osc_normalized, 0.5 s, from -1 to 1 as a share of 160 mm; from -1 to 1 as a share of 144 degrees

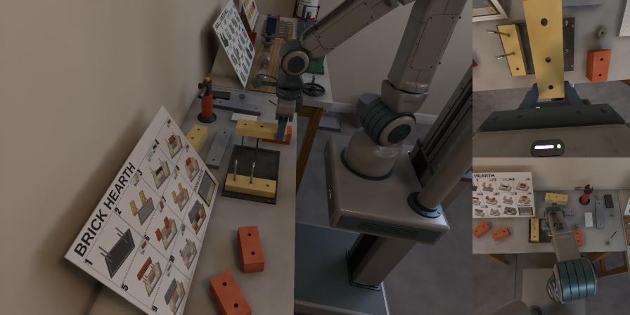R 353 43 157, -1 0 -100, 1 -100 0, 49. Base. Camera 397 753 683, 8 -73 -68, -98 -17 6

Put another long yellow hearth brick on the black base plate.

[0.024, -0.172, -0.057, 0.003, -0.001, 0.000, 0.30, 0.000, 0.000, 0.000]
